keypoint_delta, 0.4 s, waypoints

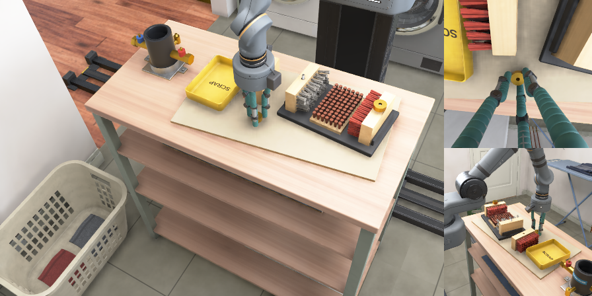R -3 929 841, -1 100 0, 94 0 33, 29. Base. Camera 961, -8 78 62, 99 10 0

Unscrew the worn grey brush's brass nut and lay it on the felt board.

R500506501507500502495500498 B500500500
